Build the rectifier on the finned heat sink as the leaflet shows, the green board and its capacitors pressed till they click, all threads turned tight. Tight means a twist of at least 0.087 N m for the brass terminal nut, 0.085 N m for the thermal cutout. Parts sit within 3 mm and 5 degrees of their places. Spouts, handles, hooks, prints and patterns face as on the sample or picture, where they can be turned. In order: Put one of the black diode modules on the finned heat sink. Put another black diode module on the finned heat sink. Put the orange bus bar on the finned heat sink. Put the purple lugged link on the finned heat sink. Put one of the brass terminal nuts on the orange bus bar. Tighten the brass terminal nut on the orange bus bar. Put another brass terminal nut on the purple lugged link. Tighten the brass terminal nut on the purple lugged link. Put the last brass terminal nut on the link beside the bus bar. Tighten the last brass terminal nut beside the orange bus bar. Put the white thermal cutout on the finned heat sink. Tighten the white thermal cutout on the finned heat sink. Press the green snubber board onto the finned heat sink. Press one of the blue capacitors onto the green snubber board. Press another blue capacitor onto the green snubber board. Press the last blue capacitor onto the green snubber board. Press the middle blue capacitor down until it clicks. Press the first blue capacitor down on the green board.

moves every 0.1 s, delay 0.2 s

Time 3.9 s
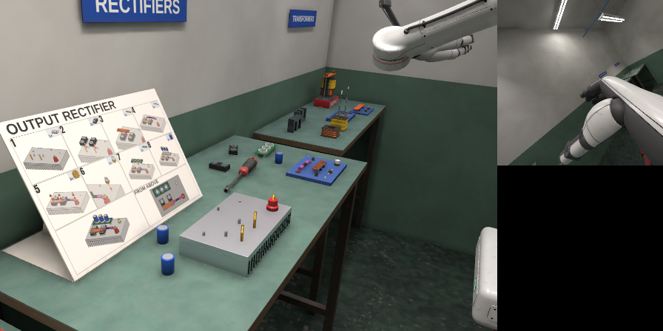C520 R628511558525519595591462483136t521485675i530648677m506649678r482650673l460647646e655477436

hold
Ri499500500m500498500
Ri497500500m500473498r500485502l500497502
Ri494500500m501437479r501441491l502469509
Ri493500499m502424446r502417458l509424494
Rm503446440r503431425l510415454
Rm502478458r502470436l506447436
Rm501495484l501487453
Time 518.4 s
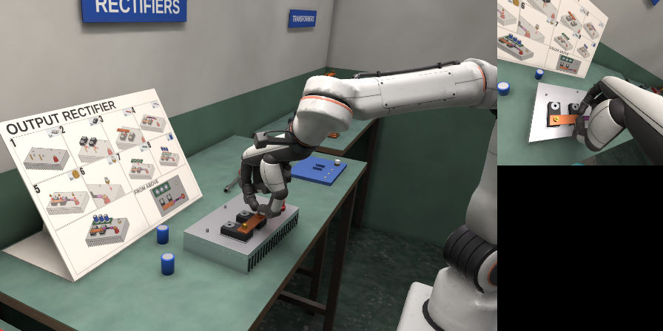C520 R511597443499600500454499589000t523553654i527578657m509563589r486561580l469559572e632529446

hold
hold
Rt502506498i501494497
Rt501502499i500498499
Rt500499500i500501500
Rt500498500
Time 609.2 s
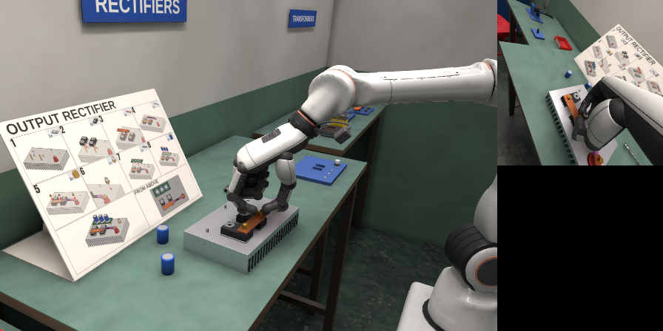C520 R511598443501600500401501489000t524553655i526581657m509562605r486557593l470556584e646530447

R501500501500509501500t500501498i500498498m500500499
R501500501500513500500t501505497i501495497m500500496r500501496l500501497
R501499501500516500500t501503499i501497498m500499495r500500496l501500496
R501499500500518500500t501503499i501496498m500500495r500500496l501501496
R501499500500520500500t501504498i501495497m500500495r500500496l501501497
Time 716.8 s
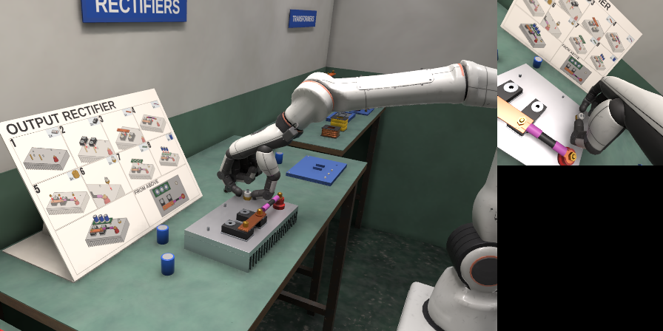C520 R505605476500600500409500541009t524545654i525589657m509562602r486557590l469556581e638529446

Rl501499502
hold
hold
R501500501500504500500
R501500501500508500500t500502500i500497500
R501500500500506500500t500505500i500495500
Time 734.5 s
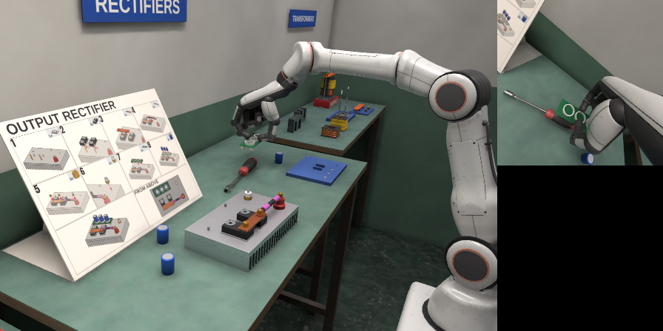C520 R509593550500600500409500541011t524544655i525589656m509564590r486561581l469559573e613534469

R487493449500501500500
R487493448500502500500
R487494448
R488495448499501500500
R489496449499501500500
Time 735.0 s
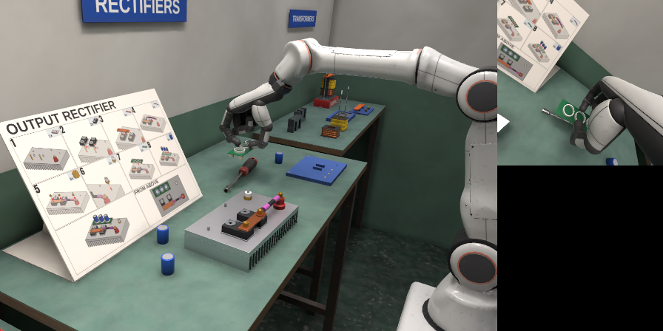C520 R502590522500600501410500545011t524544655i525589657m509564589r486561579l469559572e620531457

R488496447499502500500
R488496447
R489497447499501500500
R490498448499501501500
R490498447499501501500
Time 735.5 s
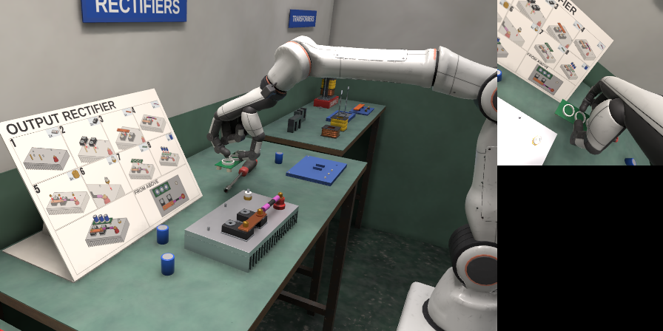C520 R495588494501600501412500547011t524544655i525589657m509564589r486561579l469559572e625530450

R491499449499501500500
R491501447499501500500
R492503450499501500500
R493505454
R495508463
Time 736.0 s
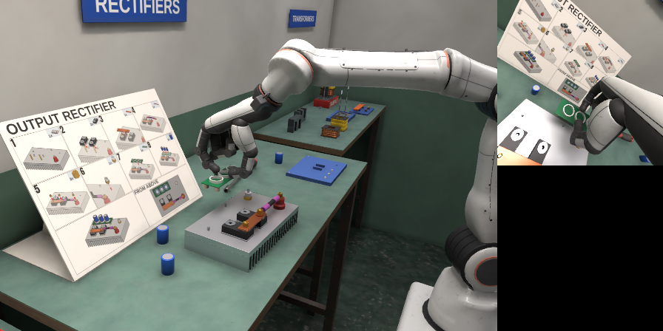C520 R490588465500600501413500550011t524544655i525589657m509564589r486561579l469559572e626529448

R497511473499500500500
R499513487
R500514496
R501512500
R501508501
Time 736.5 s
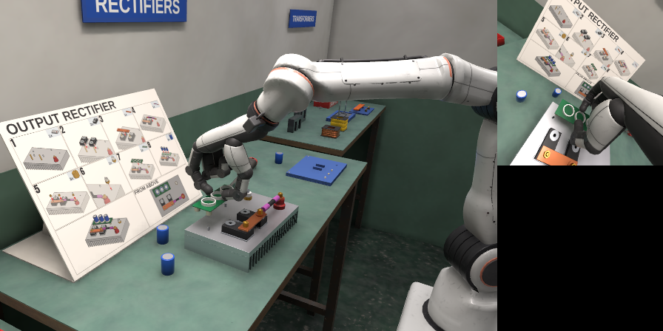C520 R488594450500600500414500550011t524544655i525589657m509564589r486561579l469559572e623530446

R501505501
R501505501
hold
hold
hold
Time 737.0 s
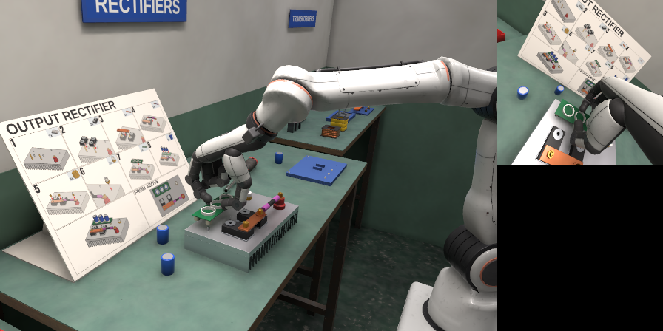C520 R488599450500600500413500550011t524544655i525589657m509564589r486561579l469559572e623530446

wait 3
R501499501t502513495
R502499502
hold
hold
R501499501
hold
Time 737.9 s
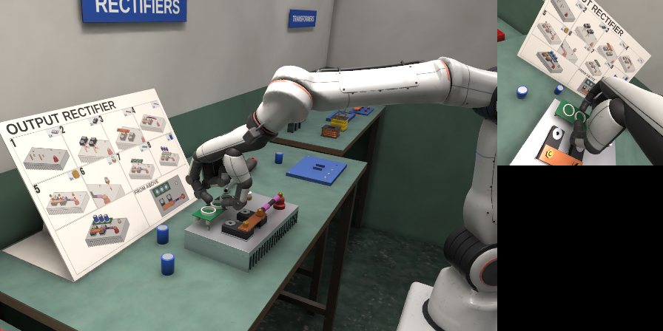C520 R489599450500600500413500550011t524544655i525589657m509564589r486561579l469559572e623530446

hold
R501501501
R501503501500501500500
R502504501
R502504501
R501503501
R501502501
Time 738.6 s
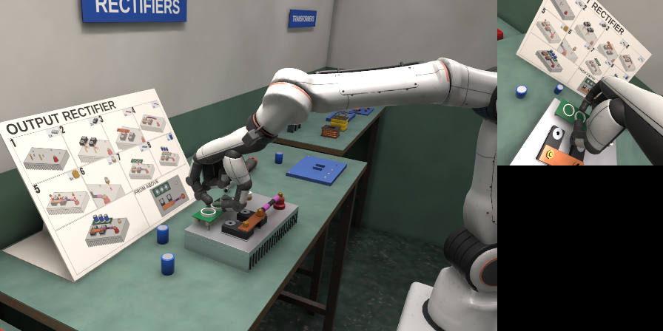C520 R489600450500600500414500551011t524544655i525589657m509564589r486561579l469559572e623530446

R501502500
R501502500
R501503501
R501502501
hold
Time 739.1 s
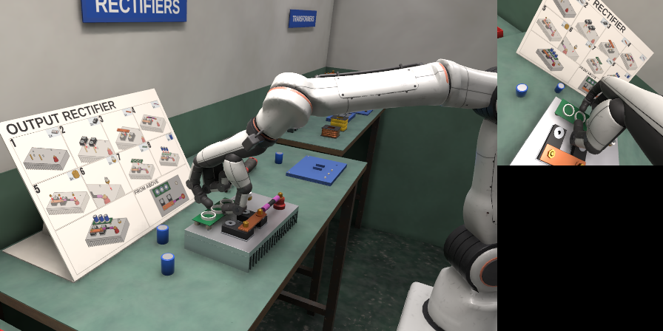C520 R489602450500600500414500551011t524544655i525589657m509564589r486561579l469559572e623530446

Rt501509496i501491497
Rt501506497i501494498r500501499
hold
hold
R501501501t501509496i501492496r500500501
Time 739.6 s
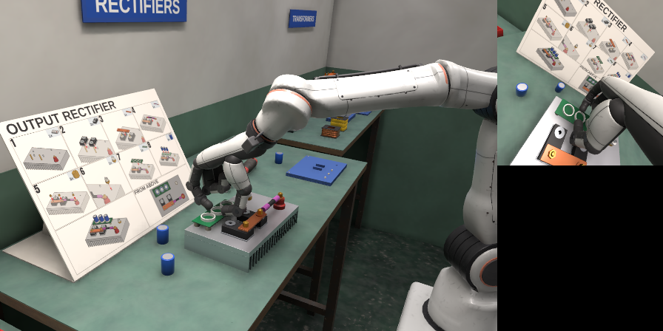C520 R489602450500600500414500551011t525544655i525589657m509564589r486561579l469559572e623530446

R502503501t502511495i502490495
R502507500t502513495i502489495r499500500
R503512500t502515494i503486494
R503517500t502517493i503484493
R503522500t501519493i503482492
R503524500t502521491i503480491
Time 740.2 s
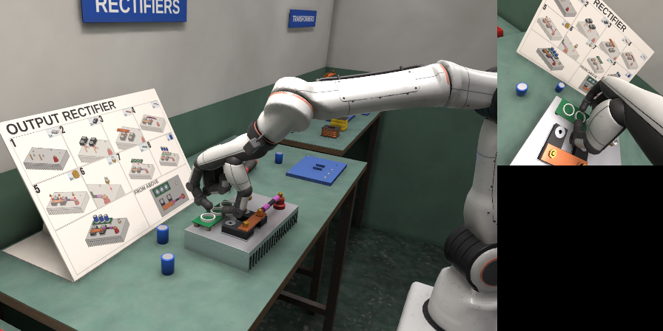C520 R489603450499600500414499551011t525544654i525589656m509564589r485561580l469559572e624529446

R503527500t502523491i504478491
R503528500i504478491
R503528500
hold
R503527500
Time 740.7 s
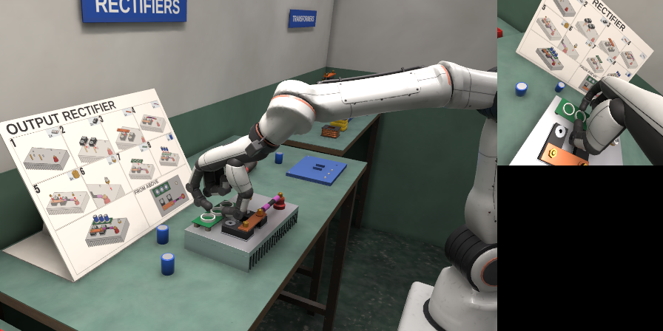C520 R489604451497600500414498551012t525543652i526589654m509564589r485561580l469559572e624529446

R503523500
R502519500
R502516500
R502513500
R502511500
R502509500
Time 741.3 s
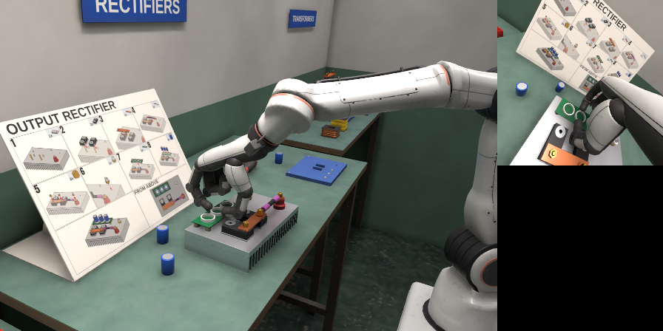C520 R489604451499600499414499551011t525544653i526589655m509564589r485561580l469559572e624530446

R502509500
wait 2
R501506500
R501503500t501517493i502483493
R501501500t501506498i501494498
R501500501t500500499i500501500
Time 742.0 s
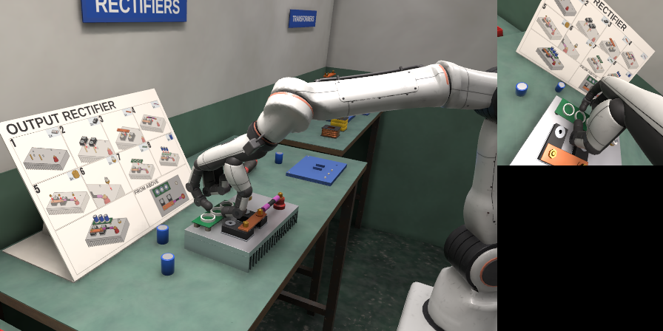C520 R489603451499600500414500551011t525544654i526589656m509564589r485561580l469559572e624530446

Rt500499500i500502500
Rt500498500i500503500
Rt500497500i500503500
Rt500495500i500504500
R501499500i500504500
Rt500498500i500504500
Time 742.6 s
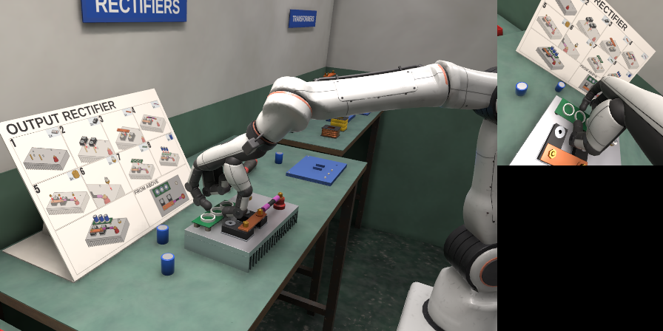C520 R489603451500600500414500551015t525541654i526591655m509564589r485561580l469559572e623530446

hold
R501496501i499500501m500499506r501497504l500498504
R501491500t499499500i498500501m500499508r501496505
R499487497500499500500m500500508r501498509l501497508
R496486493500498500500m499500508r500499506l500499505
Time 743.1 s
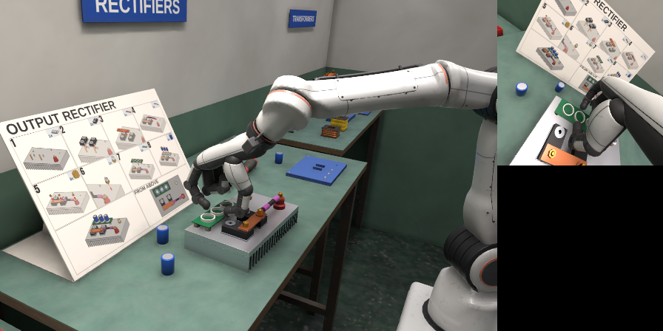C520 R489602451500600500414500551020t525538654i525595656m509563593r486559582l468558574e623530446

R490489483500496500500m499499507l501500504
R484491473500493500500m500499506r499500503l501500502
R478495465500490500500m500500503r500500503l501500502
R474498460500487500500m500500502r500500503l500500502
R475502461499487500500r500500503l500500502
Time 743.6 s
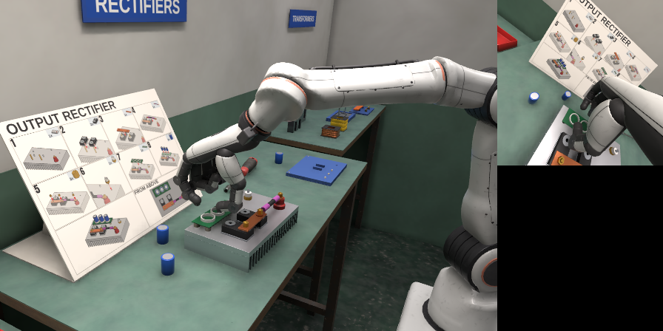C520 R483597441501600500410500544020t524537654i524595656m509562604r486557590l469556582e619530445

R478505464499488501500
R483507472499491501500l501499501
R487508479499494501500l501499501
R491508486499496501500
R495508491
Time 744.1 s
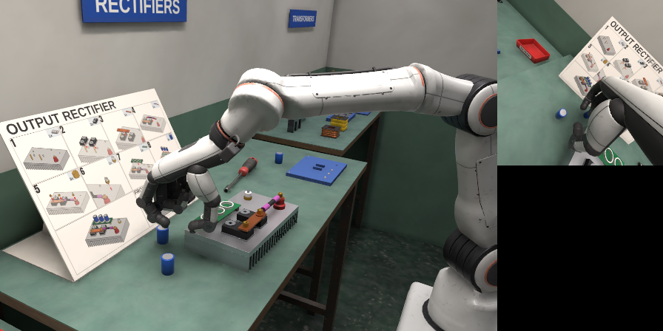C520 R472599422502600501403501524020t524537654i524596656m509562605r486557594l469556584e607534441

R498507496499499501500
R500506498499499501500
R500504500
R501504501
R501502501
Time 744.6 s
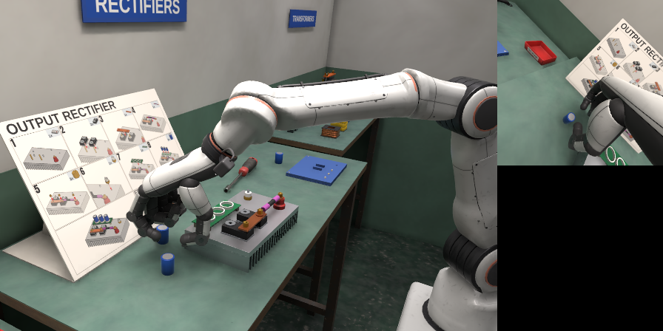C520 R469603419501600500402501521020t524537654i524596656m509562605r486557594l470555585e604535440

hold
hold
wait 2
R500502499
R499505496
R498508494
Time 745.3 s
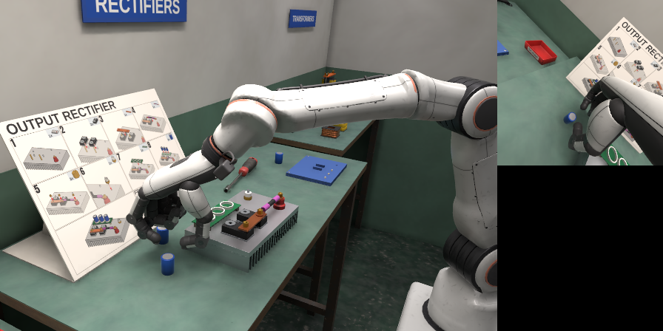C520 R469604419500600500402501521020t524537654i524596656m509562605r486557594l470555585e604535440

R498509494
R499511496
R500511499
R501508500
R501507500t500503500i500497500
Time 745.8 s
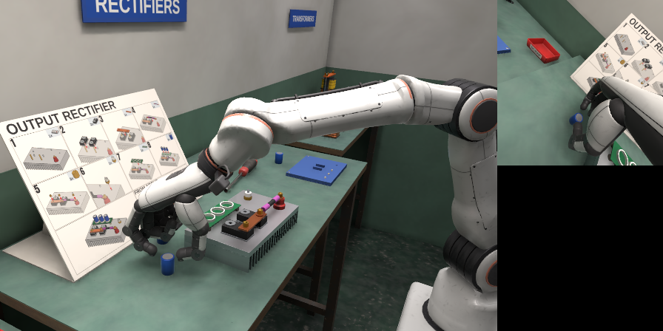C520 R468610416501600500402501521020t524537654i524596656m509562605r486557594l470555585e602536439

R501505500t500505500i500495500
R501503501
R501501501i500495500
Rt500502501i500495500
R501499500i501495500
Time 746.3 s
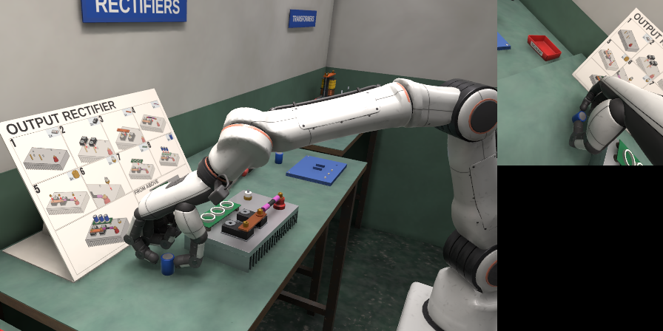C520 R468613416501600500402501521014t524541654i524592657m509562605r486557594l470555585e601536439

Rt500503500i501495500
Rt500504500i501494500
Rt500500499i500499499
Rt501503498i501496497m500500498r500500498l500500498
Rt501507496i501493495m500499495r500500496l501500496
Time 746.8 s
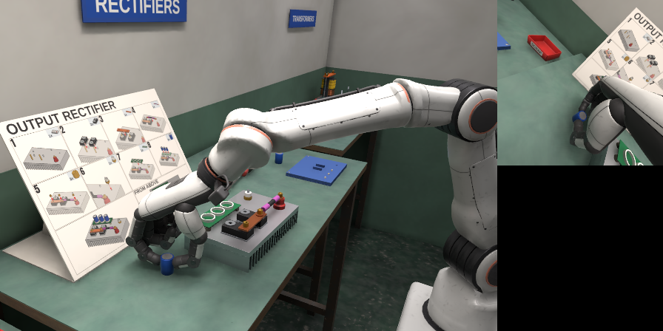C520 R468613416501600500402501521009t524544655i525586658m509561605r486557594l470555585e601536439

Rt501510496i501490495r500500496l501501496
Ri501491496m500500495r500500496l501501496
R501498500t501510497i502491497m500500495r500500496l501501496
R501494500r500500496
R502490501m500500496r500501496l500501497
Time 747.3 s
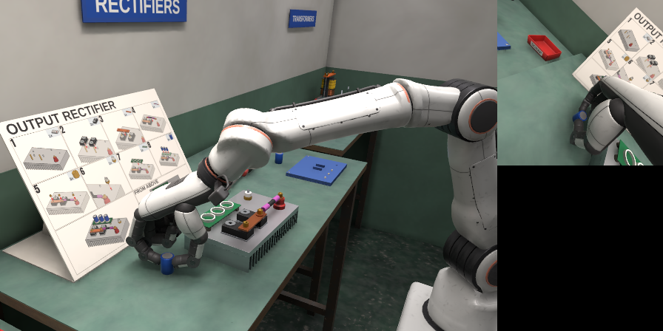C520 R468613416501600500402501521007t524544654i525585656m509561599r486557589l470556579e601536439

R502484502500502500500i501490496m500500496r500501496l500501497
R504479505500504500500
R508472512500506500500m500501496r499501496l500501497
R514467521500509500500
R520468531500513500500
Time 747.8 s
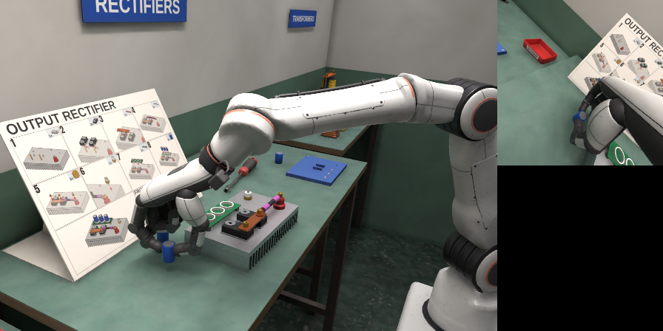C520 R469606417500600500403501525007t525545654i525585657m509561593r486558583l470558575e602535439

R525472538500516500500i502490495m500502498r500502499l500501499
R528480542500518499500
R529484545501518499500
R529490546501517499500r499502499
R529494544501515499500
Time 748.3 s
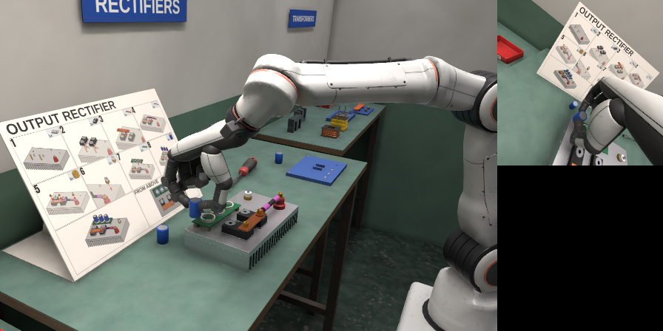C520 R480592436499600499414500550008t525545654i525585656m509564589r486560580l469559572e613532443

R524500537501512499500
R519503529501509499500
R514506521501506499500
R510507515501504499500
R505509508
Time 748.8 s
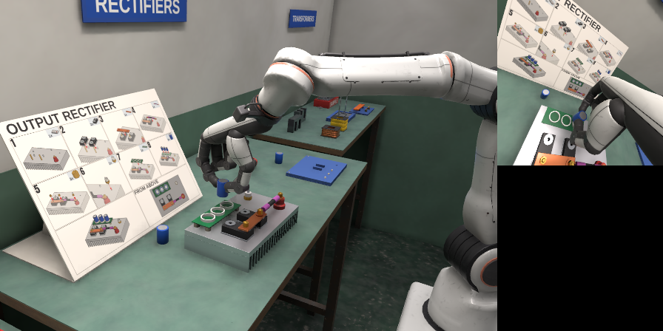C520 R492591455499600499427500568008t525545654i525585656m509564589r485561579l469560572e623530446

R503508504501501499500
R502507501
R501504500
R501502501
R501500501
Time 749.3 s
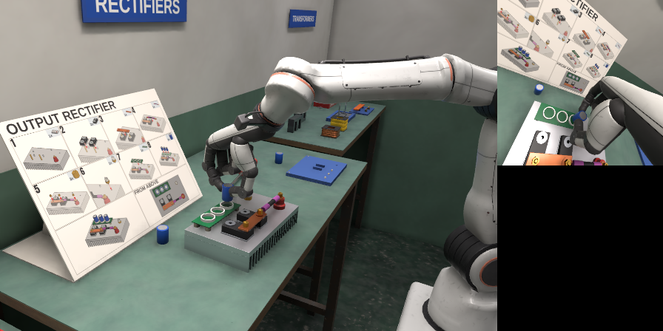C520 R493595458500600500429500570008t525545654i525585656m509564589r485561579l469560572e624530446

hold
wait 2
R500502501
R500504501
R501504501
R501503500
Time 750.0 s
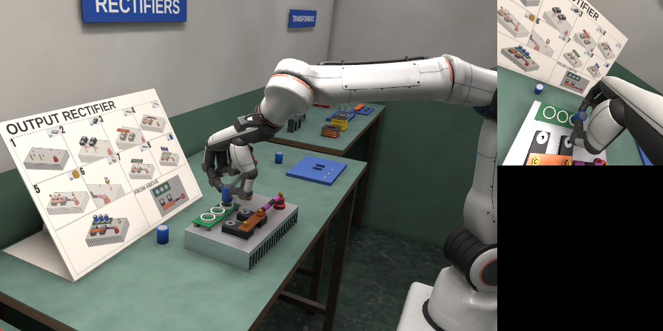C520 R493596458500600500429500570008t525545654i525585656m509564589r485561579l469560572e624530446

R501502500
R501501500
R501501501
R501501501
hold
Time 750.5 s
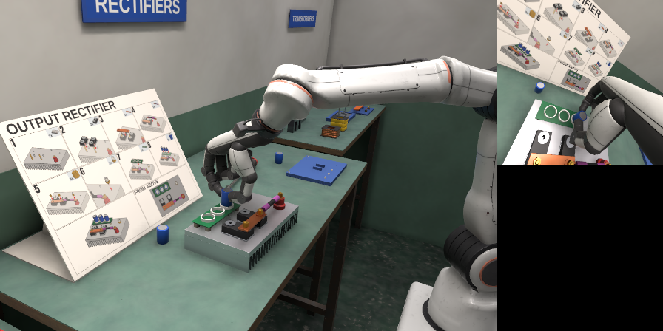C520 R493598458500600500429500570008t525545654i525585656m509564589r485561579l469560572e624530446

hold
hold
Rt500505499i501495498
Rt500500501i500499500
R501501500t500499500i500501500
Rt500498500i500501500
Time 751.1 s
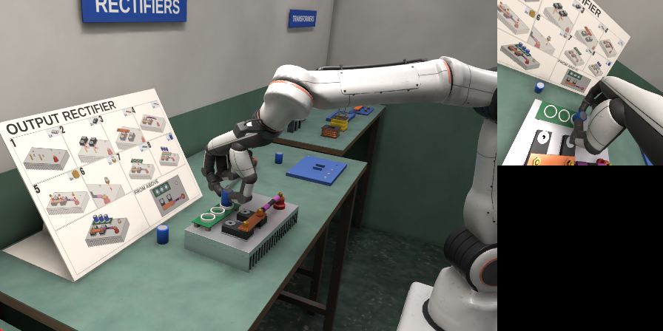C520 R493598458500600500429500570008t524545654i525585656m509564589r485561579l469560572e624530446

Rt501498499i500502499
Rt500497500i499502500
Rt500497500i499504500
Rt500499500i500504500m500499504r500499502l500499502
Rt500501500i500503500m500499508r500500505l500500504
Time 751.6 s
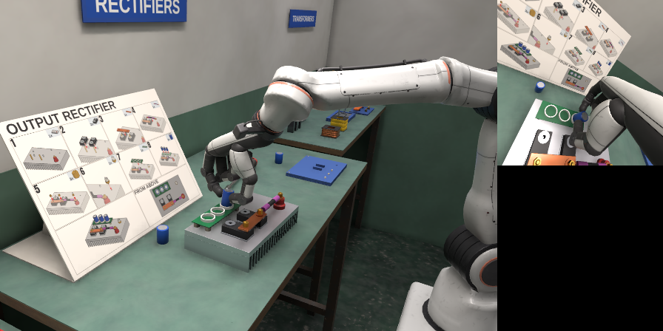C520 R493599458500600500429500570013t525542654i525588656m509564589r485561579l469560572e624530446

Rm500499508r500498505l501498506
Rm500500509r500497509l502497508
Rm500500508
R501497501m500499507r500501505l500500502
R501493501m500500503r500500503l500500503
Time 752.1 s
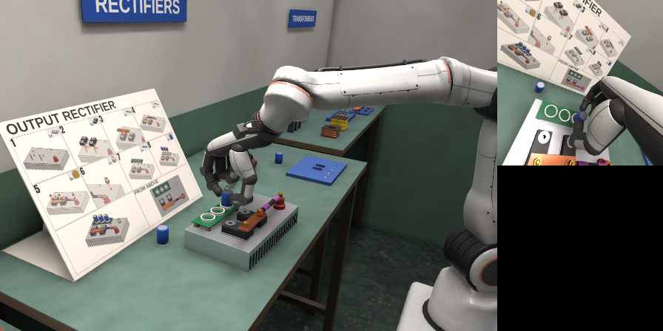C520 R493599458500600500429500570014t524541654i525592656m509562598r486559586l469557579e624530446

R501491501m500500502r500500503
R501490501r500499502
R502492501t500505500i500494500r500499501
R502493501t500511500i501489500
R501495501t500501500i500499499
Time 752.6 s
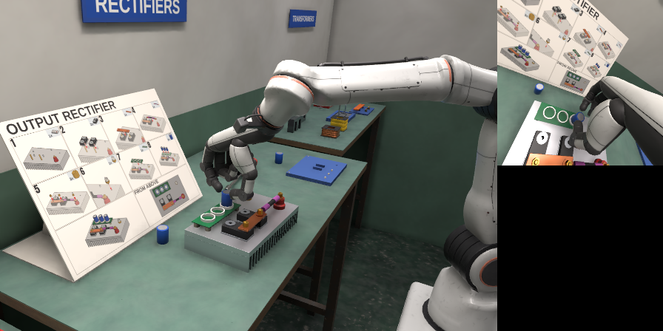C520 R493595458500600500429500570014t524541654i525592657m509562605r486558593l469556584e624530446

R501497500t501504499i501497498m500500497r500500497l501500498
Rt500499500i500496500m499500500r500500501l501500500
Rt500502500i500496501m500500501r500500501
R501499501t499503501i500496501
Rt499504500
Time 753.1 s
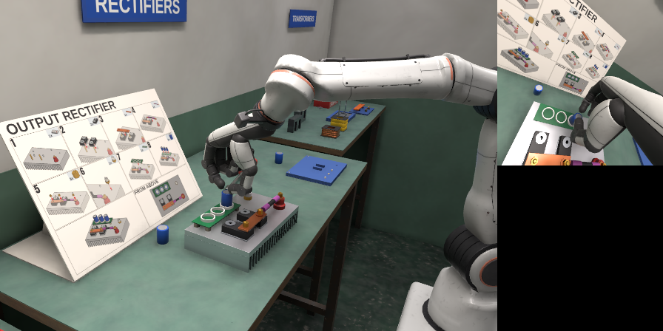C520 R493594458500600500429500570003t525548654i526584656m509562604r486557592l470556583e624530446

Rt499500500i500499500
Rt501503498i501495498m500500498r500500498l500500499
Rt501504500i501495500m499500500r500501500l500500501
R501500500m500500501r500500501
Rt500503501i500496501r500500501
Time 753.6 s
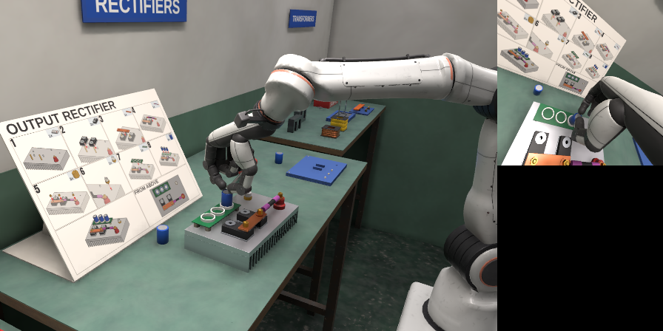C520 R493594459500600500429500570000t524551654i526581657m509562605r486557593l470556584e624530446

Rt500503501
R501500501t499504500
R501502501t500500499i500498499l501500500
R501504501t501508495i502490494m500500497r500500497l501500498
R501507500t501505497i501494497m500499495r500500496l501501496
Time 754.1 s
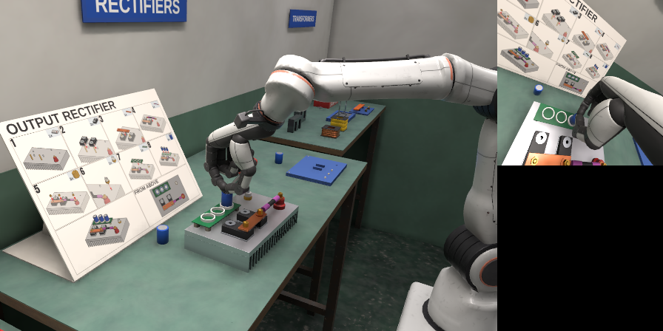C520 R493594458500600500429500570000t525557655i526575658m509562606r486557594l469556585e624530446

R502510500t500502500i500498500r500500496
R503515500t500501500m500500495r500500496l501500496
R504519500t501509496i502491496m500500496r500500496l500500497
R504524499t503519491i504483491m500500496r500501496l500500497
R504526498t504524488i505477487m500500496r500501496l500501497
